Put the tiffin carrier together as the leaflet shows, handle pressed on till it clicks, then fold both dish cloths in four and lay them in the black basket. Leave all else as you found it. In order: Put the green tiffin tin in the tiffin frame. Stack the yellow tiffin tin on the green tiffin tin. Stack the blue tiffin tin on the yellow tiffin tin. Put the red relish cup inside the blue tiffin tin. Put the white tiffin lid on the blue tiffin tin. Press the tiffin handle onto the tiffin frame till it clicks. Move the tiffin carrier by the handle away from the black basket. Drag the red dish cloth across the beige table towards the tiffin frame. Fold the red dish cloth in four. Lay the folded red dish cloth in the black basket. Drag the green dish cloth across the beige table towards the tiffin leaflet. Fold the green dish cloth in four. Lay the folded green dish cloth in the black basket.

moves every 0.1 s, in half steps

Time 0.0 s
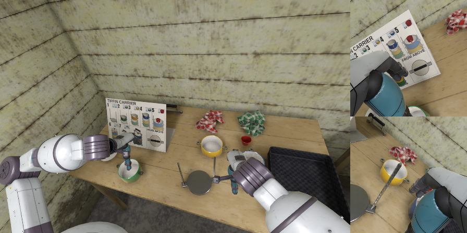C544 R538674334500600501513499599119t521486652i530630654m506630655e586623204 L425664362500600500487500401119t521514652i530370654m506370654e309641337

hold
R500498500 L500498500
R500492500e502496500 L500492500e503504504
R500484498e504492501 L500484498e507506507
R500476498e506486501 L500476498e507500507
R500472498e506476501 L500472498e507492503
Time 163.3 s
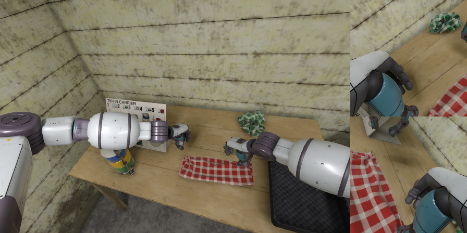C544 R547694364500600500449500586050t522522653i530593655m506593654e635605260 L485680383505600499456501410035t521470653i530414655m506414654e369580330

R464500492498462500500 L475482498500490502500
R462502490498462502500e489478530 L475484498500492502500e487484492
R464504490500462502500 L473484498501492504500e487484492
R462504488500462500500 L473484498501490504500
R457508485498462500500 L473488496501490504500
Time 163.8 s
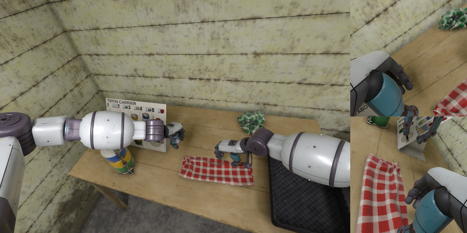C544 R537695361500600500423500564050t522522653i530593655m506593654e631600268 L478676382503600500464501407035t521470653i530414655m506414654e364577328

R455510485498462500500 L473488496501490504500
R453510483500460500500 L473486498500490502500
R452512481500460500500 L475486496498490502500
R454512481498462500500 L473486496499490504500
R461510484498468502500e476512524 L477486498501492504500
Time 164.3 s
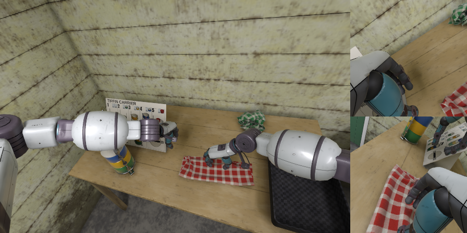C544 R525698357500600500406500534050t522522653i530593655m506593654e625604275 L471672382500600500472500404035t521470653i530414655m506414654e360576325

R470508489500476502500 L484490499500494502500
R485504494500486500500 L492496499
hold
hold
hold
hold
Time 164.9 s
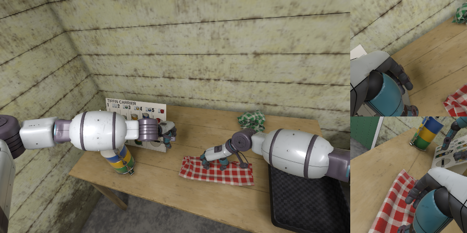C544 R522698356500600500403500526050t522522653i530593655m506593654e623605278 L470671381500600500474500403035t521470653i530414655m506414654e359576324

hold
Rt500499500i500502500m500499500
Rt499492501i498511502m500489496
Rt499479501i495522501m501473476
Rt500472500i493530498m502464453
Rt501473498i494523497m502474446
Rt501482497i496515497m501490465
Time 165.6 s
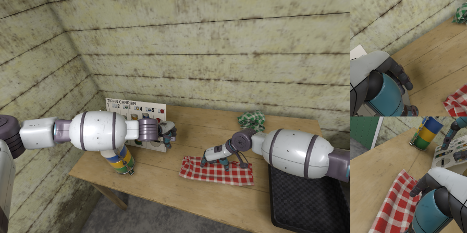C544 R522698356500600500403500526075t521495654i523624654m508556610e623605278 L470671381500600500474500403035t521470653i530414655m506414654e359576324

hold
Rm500500495
hold
R500502500t500504501i500497501
R498506502500498500500t500508501i500493501
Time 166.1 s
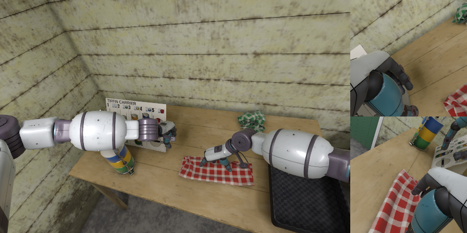C544 R522698356500600500403500526083t522487652i522627654m508555593e623605278 L470671381500600500474500403035t521470653i530414655m506414654e359576324

R497510507500494500500t500510501i500490501
R497512509500492500500t500511500i500490500
R499516506500492500500t500511500i500491500
R499520504t500511500i500490500
R498524502500496502500t500511500i500489500
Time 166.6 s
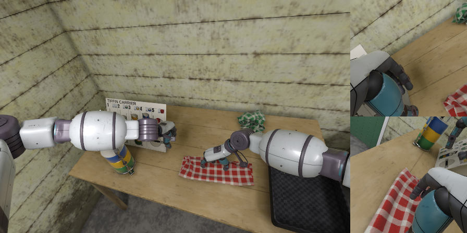C544 R522702357500600500402500520059t522504653i522611655m508555593e620608279 L470671381500600500474500403035t521470653i530414655m506414654e359576324

R498524502t500511500i500489500
R500524500t500511500i500489500
R502524500t500510500i500495500
R500522500t500503500i500495500
R500518500t500502500
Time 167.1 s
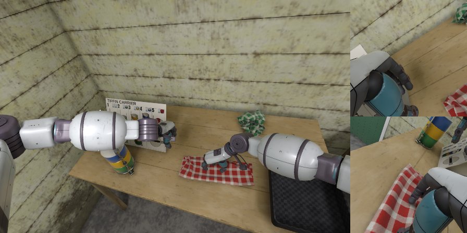C544 R521708357499600500402499519038t522518653i522598655m508555593e618612279 L470671381500600500474500403035t521470653i530414655m506414654e359576324

R500510502t500502500i500496500
Rt500517498i502483497m501499497
Rt501531494i504469493m501499496
R502510500500500500500t502532494i504470493 L500500502
Rt501519496i502485497m500500496
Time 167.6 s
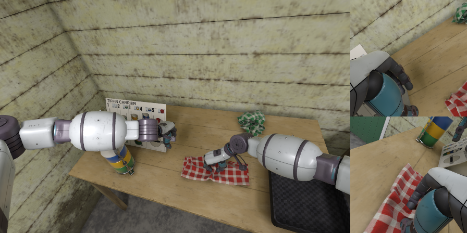C544 R522709357500600500402500519000t523542649i525570649m509554589e618612279 L470672381500600500474500403035t521470653i530414655m506414654e359576324

Rt500503501i500500502m500500496
Rt499496502i499505503m500500496
R500506500t499495503i499506503m500500496
R500510500t499494502m500500496e498500502
Rt499494502i499505502m500500496e498498502
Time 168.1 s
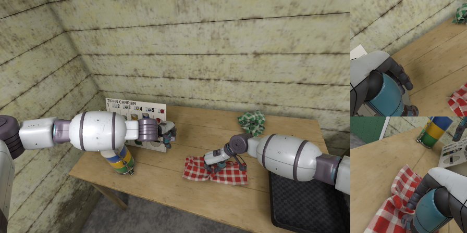C544 R521709357499600500402499520000t523545650i525571652m509554583e618612279 L469671381500600500474500403035t521470653i530414655m506414654e359576324

R502512500t499494502i499505502m500501498
Rt499493502i499506502m500501501
Rm500500504
Rt499495502i499504502m500500505
Rt500506499i501493499
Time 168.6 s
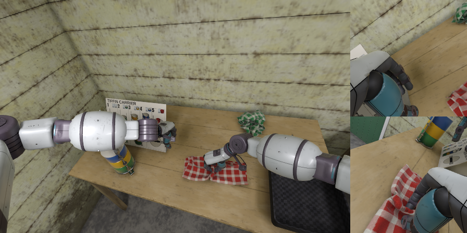C544 R521709358499600500402499520000t523543651i525572652m509554584e618612279 L469671381500600500474500403035t521470653i530414655m506414654e359576324

Rt501519494i503480493m500500501
Rt503532486i506469485m500500497
Rt504531486i506471485m500500496
hold
Rt504531486m500500497
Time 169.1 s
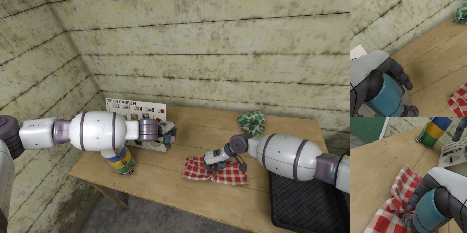C544 R521709358499600500402499520000t523547650i525568652m509555582e618612279 L469671381500600500474500403035t521470653i530414655m506414654e359576324

Ri506470485m500501497
Rt504532486
Ri506469484m500501498
R502496500t504533485i506469484
R504474499i507468484
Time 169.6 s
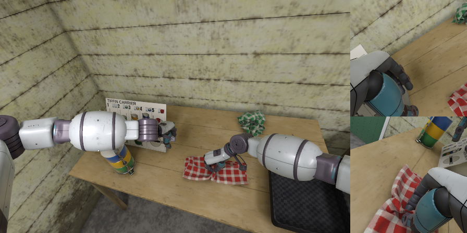C544 R521709357499600500402499519000t523548651i525568653m509556579e618612279 L469671381500600500474500403035t521470653i530414655m506414654e359576324

R502446502t504533485i506467483
R502426500t504534484e520458499
R502420498t504535484i507466482e520454499
R502420498e518456499
R506418501e517458495
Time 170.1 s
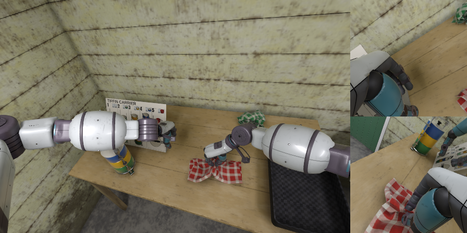C544 R522691357499600501402499520000t522547652i525567653m509556579e623602279 L470671381500600500474500403035t521470653i530414655m506414654e359576324

R510422500t504536483i507465481e519460493
R520424501498502500500
R533426501
R551432504500504500500t504537483
R566442505500504500500e531468467
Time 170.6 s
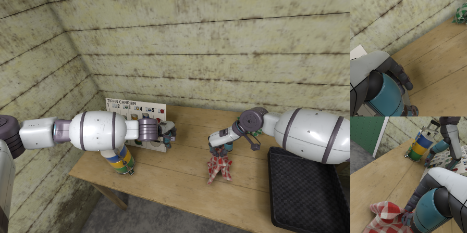C544 R529671358499600501402499521000t522547652i525567654m509556579e629592274 L469671381500600500474500403035t521470653i530414655m506414654e359576324

R578460506498506500500t504537482e532472462
R586468508498506498500i507464480
R590476506498506498500
R590474506500506500500
R590476508500506500500e526484459
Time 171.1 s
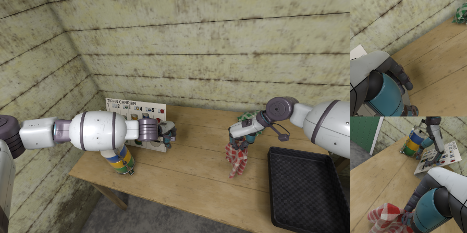C544 R551662359499600500404499526000t522547652i525567654m509556579e637588263 L470671381500600500474500403035t521470653i530414655m506414654e359576324

R590478508500506498500e522482464
R578480506500506498500e518486471
R563484504e512490476
R537490504
R514496502
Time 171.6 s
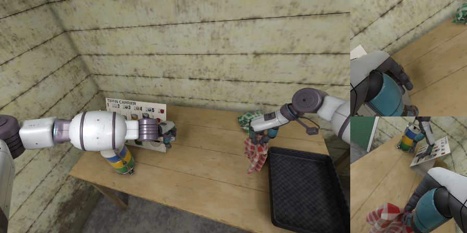C544 R569657360500600501405500530000t522547652i525567654m509556579e642584255 L470671381500600500474500403035t521470653i530414655m506414654e359575324

R502502500498502498500
hold
hold
hold
R500502500
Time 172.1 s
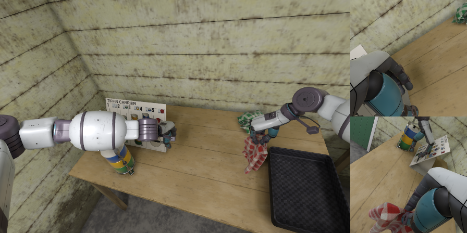C544 R570657360500600500405501531000t522547652i525567654m509556579e641584255 L469671381500600500474500403035t521470653i530414655m506414654e359575324

hold
hold
hold
hold
hold
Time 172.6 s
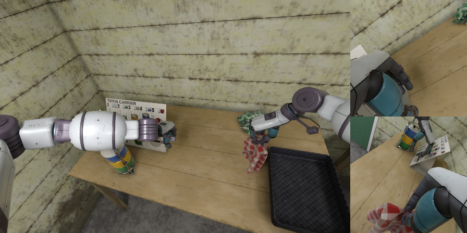C544 R570657360500600500405501531000t522547652i525567654m509556579e641584256 L469671381500600500474500403035t521470653i530414655m506414654e359575324

hold
hold
hold
hold
hold
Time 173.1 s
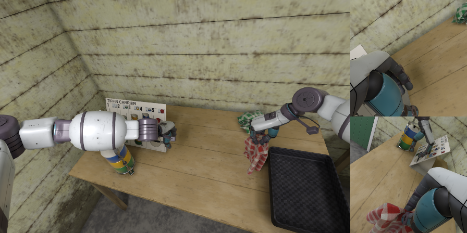C544 R570657360500600500405501531000t522547652i525567654m509556579e641584256 L470671381500600500474500403035t521470653i530414655m506414654e359575324

hold
hold
hold
hold
hold
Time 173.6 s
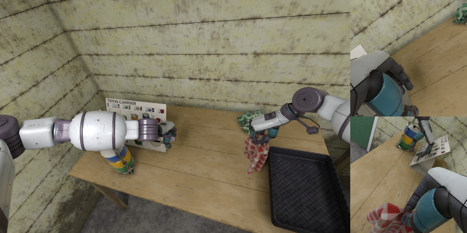C544 R570657360500600500405501531000t522547652i525567654m509556579e641584256 L470671381500600500474500403035t521470653i530414655m506414654e359575324

hold
hold
hold
hold
hold
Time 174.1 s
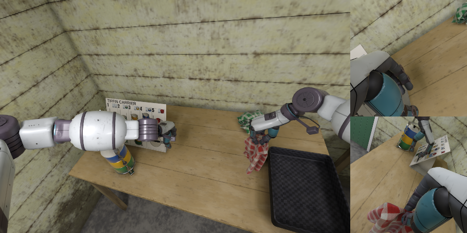C544 R570657360500600500405501531000t522547652i525567654m509556579e641584256 L470671381500600500474500403035t521470653i530414655m506414654e359575324

hold
hold
hold
hold
hold
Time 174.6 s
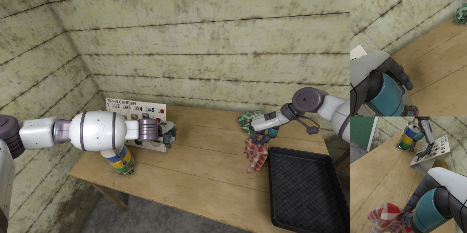C544 R570657360500600500405501531000t522547652i525567654m509556579e641584256 L470671381500600500474500403035t521470653i530414655m506414654e359575324

hold
hold
hold
hold
hold
hold
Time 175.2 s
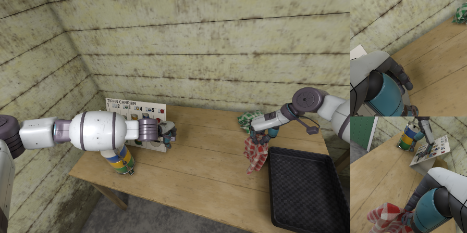C544 R570657360500600500405501531000t522547652i525567654m509556579e641584256 L470671381500600500474500403035t521470653i530414655m506414654e359575324

hold
hold
R510520496
R519544495
R535562488500500502500
R546564486
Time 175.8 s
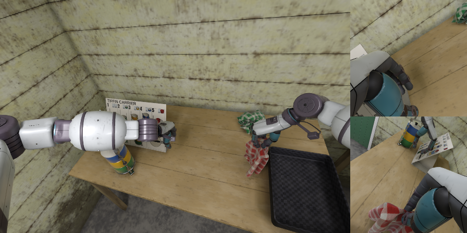C544 R573665359500600500405500531000t522547652i525567654m509556579e642588254 L469671381500600500474500403035t521470653i530414655m506414654e359576324

R562558482503500504500e511518468
R567552479503500506500e513514466
R573548478503500506500e512516464
R571546476501500506500e511520466
R571546478501500506500e509518468
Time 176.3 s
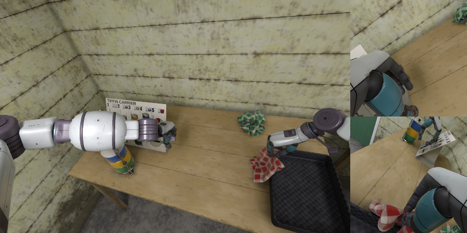C544 R591678353495600502405495531000t522547652i525567654m509556579e645593245 L470671381500600500474500403035t521470653i530414655m506414654e359576324

R573548478501500506500e506518473 Le502494502
R572548480503500506500e504518477
R571548478503500506500e503518479
R571552476501500506500e499522484
R570546481e498520488
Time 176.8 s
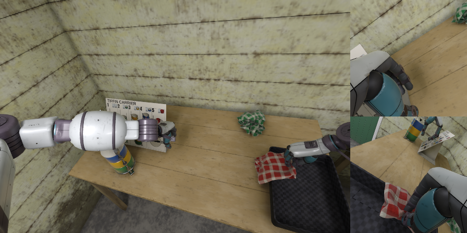C544 R609691347490599503405489530000t522548652i525567654m509556579e645598239 L470671381500600500474500403035t521470653i530414655m506414654e359575324

R566544481501500504500e497518492
R562544480e497518494
R558534482500500502500e497514496
R552528485e498512498
R548522486e498510498
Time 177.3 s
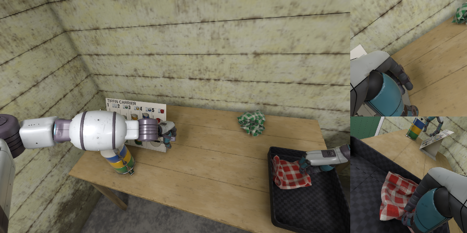C544 R625701342487599504406486530000t522548652i525567654m509556579e645602238 L470671381500600500474500403035t521470653i530414655m506414654e359575324

R546522486e496508501
R541516489
R531512491500500500500
R515510493500500500500
hold
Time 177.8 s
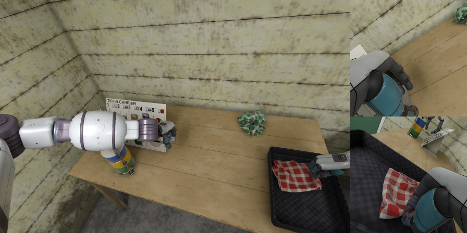C544 R634705339487599504406486530000t522548652i525567654m509556579e644604238 L470671381500600500474500403035t521470653i530414655m506414654e359575324

hold
hold
R502498500500500498500i507464481
R504496499499500496500t503526489i505474488m500499503
R506494499499500494500t500505497i500496497m499500507
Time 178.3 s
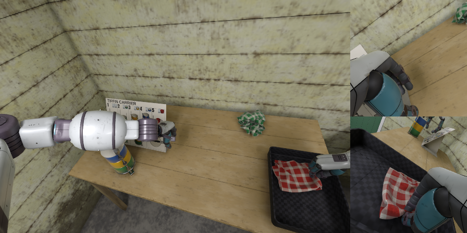C544 R634704339488599504406488530000t522547652i525567654m509556579e644604238 L470671381500600500474500403035t521470653i530414655m506414654e359575324

R508492497497500492500t499490501i498511501m499500509
R512482496496500488500t499488501i498514501m500499506
R513468496496500487500t499486502i498515502m500500503
R513448496496500487500t500494501i499507501m500500503
R508434497496500490500i500501500e516458483
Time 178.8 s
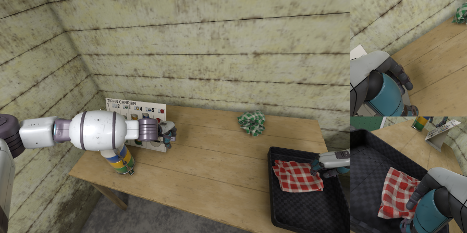C544 R638698338498600501405498530014t521534653i523582655m509555588e646598235 L470671381500600500474500403035t521470653i530414655m506414654e359575324

R498418502t500501500m500500503e514456484
R485412508t500501500m500500502e512462486
R472408517500500500500m500500502e509466490
R463414520
R465420522m500499502
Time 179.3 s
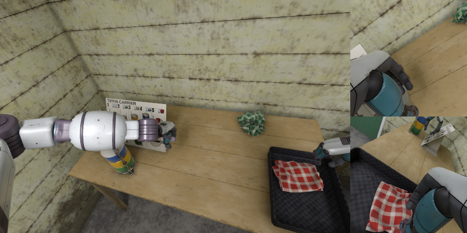C544 R633675341501600500405500531012t521535653i523581655m509555592e649588232 L470671381500600500474500403035t521470653i530414655m506414654e359575324

R472440517
R483470509
R495488505
hold
hold
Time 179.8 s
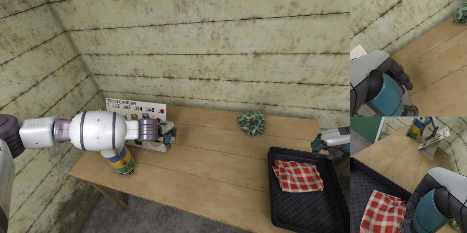C544 R629667343500600500405500531012t521535653i523581655m509554593e649586232 L470671381500600500474500403035t521470653i530414655m506414654e359575324

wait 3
R498500502
hold
R500500500
hold
hold
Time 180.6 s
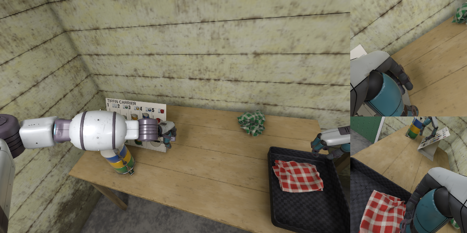C544 R629667344500600500405500531012t521535653i523581655m509554593e649586232 L470671381500600500474500403035t521470653i530414655m506414654e359575324

R491502522500510500500
R483506547500522500500
R477510569502530500500e490504536
R473512581502536502500e488504540
R469510586502538502500
